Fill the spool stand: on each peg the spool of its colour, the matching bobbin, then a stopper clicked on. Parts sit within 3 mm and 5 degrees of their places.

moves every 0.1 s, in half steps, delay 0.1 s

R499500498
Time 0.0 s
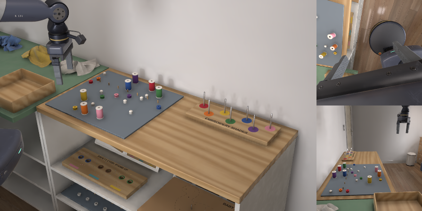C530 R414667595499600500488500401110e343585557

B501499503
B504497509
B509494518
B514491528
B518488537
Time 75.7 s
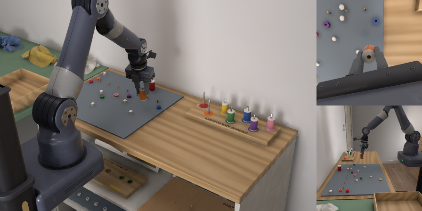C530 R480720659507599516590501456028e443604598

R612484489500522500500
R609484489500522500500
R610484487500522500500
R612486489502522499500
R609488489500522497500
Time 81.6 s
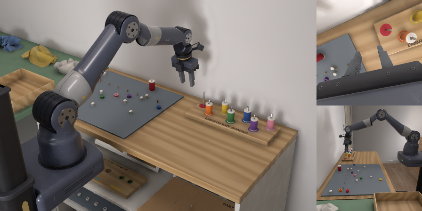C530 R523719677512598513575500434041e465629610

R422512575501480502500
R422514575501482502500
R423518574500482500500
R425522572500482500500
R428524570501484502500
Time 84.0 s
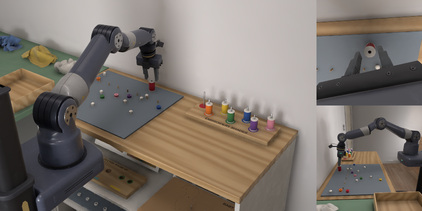C530 R485733714507598516592500460041e450648631

R499528498
R499526498
R500522497
R500514497
R500508497
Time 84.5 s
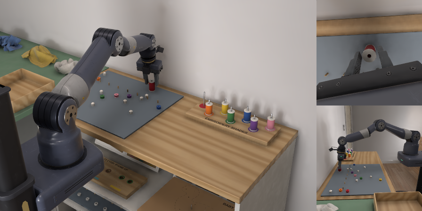C530 R485740714507599516592500460041e450652632

hold
hold
R502496499500500500484
hold
R500498497
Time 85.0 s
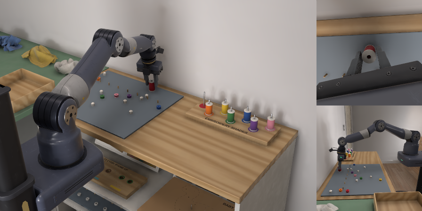C530 R485740714507599516592500460029e450652632

hold
hold
R499494498500500500496
R500488497
R511472491500502500500
R524460479500506500500
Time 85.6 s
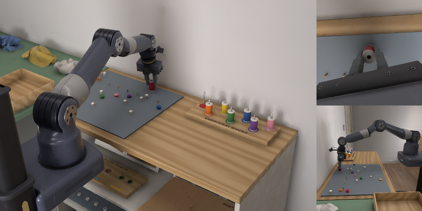C530 R485738713507599516592500460028e450650631

R544454462500510500500
R562452449500512500500
R576452441500514500500
R580456437500516500500
R585460433500518500500
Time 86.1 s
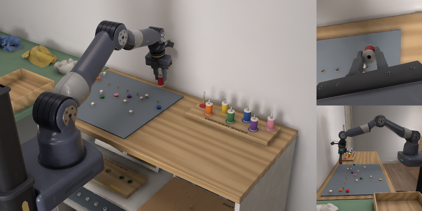C530 R501726702508598515587500450028e457640623

R583464434500518500500
R583466434500518500500
R583468431499518498500
R585472433499518498500
R585474433500518500500
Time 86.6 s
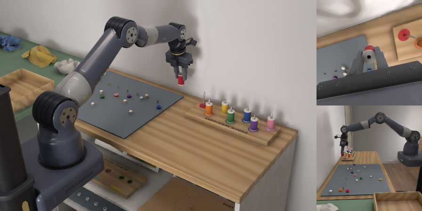C530 R523717685511598513577500437028e467635613

R580482437500516500500
R568490444500514500500
R550500460500510500500
R533506471500508500500
R517508483
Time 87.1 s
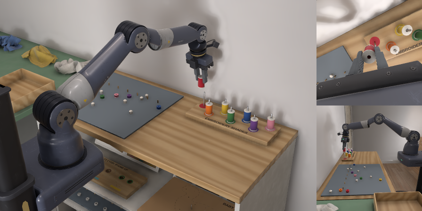C530 R542715671512599512569501427028e475639607

R505504493
R500502497
hold
hold
hold
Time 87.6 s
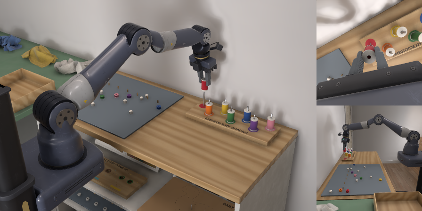C530 R543716670512599512568500426028e476639607

hold
hold
R497498500
hold
R497498500
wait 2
R502506499
R502512499
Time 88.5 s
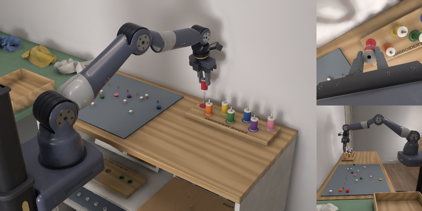C530 R543716670512599512568500427028e476639607

R500514497
R499512498
R499514498
R499518498
R499526498
